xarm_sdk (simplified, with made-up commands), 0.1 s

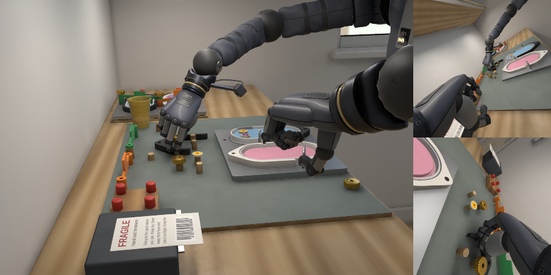R 680 -12 27, 32 -13 -94, 40 92 1, 1, tips 15 38 124, 23 55 125, 5 53 125, -10 40 62, -21 40 56. L 519 370 145, 19 -36 -91, -43 81 -40, 13, tips 17 -27 106, 18 -66 107, 6 -44 74, -10 -40 66, -21 -39 60. Base. Camera 682 869 360, -8 -94 -33, -99 10 -3
right.set_servo_cartesian([680.2, -12.1, 26.8, 179.5, 20.1, 156.0])
right.set_gripper_position(6)
right.move_thumb(15.4, 38.4, 123.7)
right.move_index(23.4, 54.8, 125.4)
right.move_middle(5.4, 53.3, 125.4)
right.move_ring(-9.6, 40.4, 61.7)
right.move_little(-20.9, 40.1, 55.8)
left.set_servo_cartesian([519.3, 370.2, 145.3, -156.1, 0.0, -152.2])
left.set_gripper_position(119)
left.move_thumb(17.2, -26.6, 106.2)
left.move_index(17.6, -66.5, 107.4)
left.move_middle(6.2, -43.5, 73.9)
left.move_ring(-9.7, -40.1, 66.3)
left.move_little(-20.9, -39.1, 59.9)
base.move(0.0, 0.0, 0.0)

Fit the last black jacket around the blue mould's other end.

right.set_servo_cartesian([680.0, -13.6, 24.6, 179.8, 20.0, 156.1])
right.set_gripper_position(0)
right.move_thumb(17.3, 58.0, 115.4)
right.move_index(21.8, 46.1, 122.2)
right.move_middle(5.2, 42.3, 119.5)
right.move_ring(-9.6, 40.3, 59.2)
right.move_little(-20.9, 39.9, 54.1)
left.set_servo_cartesian([519.6, 370.0, 145.2, -156.2, 0.0, -152.2])
left.set_gripper_position(120)
left.move_thumb(17.1, -26.7, 106.1)
left.move_index(17.6, -66.5, 107.3)
left.move_middle(6.2, -43.6, 73.4)
left.move_ring(-9.7, -40.2, 65.5)
left.move_little(-20.6, -39.1, 60.1)
